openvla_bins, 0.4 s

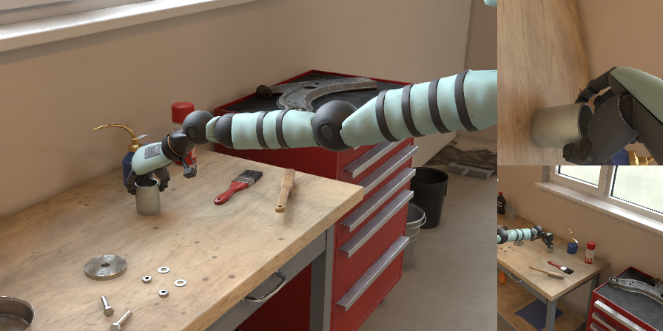R -244 54 1551, -13 62 78, -99 -2 -15, 32, tips 12 14 124, 23 78 125, 5 44 70, -11 40 62, -27 38 56. Base. Camera 677, -1 -93 -37

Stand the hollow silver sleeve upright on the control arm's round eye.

127 124 127 128 128 128 46 128 128 128 128 128 128 128 128 125 128 128 126 128 128 126 128 128 128
